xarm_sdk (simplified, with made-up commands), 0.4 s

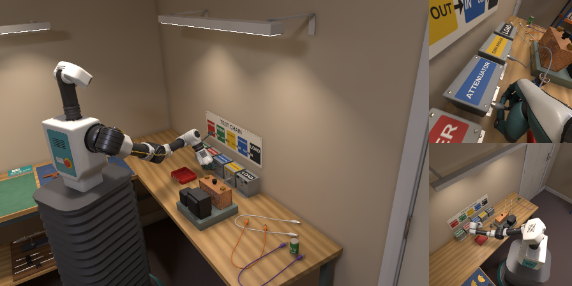R 622 -251 43, 34 0 -94, -50 -85 -19, 1, tips 16 36 105, 18 58 107, 6 45 62, -10 43 55, -22 42 50. Base. Camera -800 -1256 997, 75 51 -41, 54 -84 -6
arm.set_servo_cartesian([622.2, -250.7, 42.9, -168.8, -16.8, -33.8])
arm.set_gripper_position(8)
arm.move_thumb(15.9, 35.6, 104.9)
arm.move_index(18.5, 57.6, 107.1)
arm.move_middle(6.5, 45.3, 62.4)
arm.move_ring(-9.9, 43.4, 55.4)
arm.move_little(-22.0, 42.2, 50.5)
base.move(0.0, 0.0, 0.0)

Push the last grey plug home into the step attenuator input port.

arm.set_servo_cartesian([621.3, -250.3, 42.7, -168.3, -17.7, -30.0])
arm.set_gripper_position(37)
arm.move_thumb(15.8, 32.1, 106.6)
arm.move_index(18.3, 60.0, 107.6)
arm.move_middle(6.5, 45.3, 62.3)
arm.move_ring(-10.0, 43.6, 55.1)
arm.move_little(-21.4, 41.4, 51.4)
base.move(0.5, -0.2, 0.0)
